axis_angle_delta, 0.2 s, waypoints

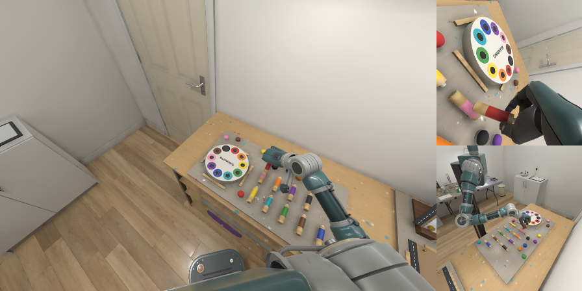R 451 -333 118, 33 -34 -88, 72 69 0, 8, tips 15 31 124, 16 62 125, 7 45 63, -11 43 56, -22 42 51. Base. Camera 126 -20 715, 62 -11 -78, -19 -98 0

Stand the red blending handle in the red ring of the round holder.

position: 5.1 4.7 1.2; rotation: -0.72 -0.69 0.02 12.1; gripper: 0.0; thumb: 0.1 1.4 -0.4; index: 0.2 -1.2 -0.4; middle: 0.0 0.0 0.0; ring: 0.0 0.0 0.0; little: 0.1 0.0 0.0
base: 0.0 0.0 0.0
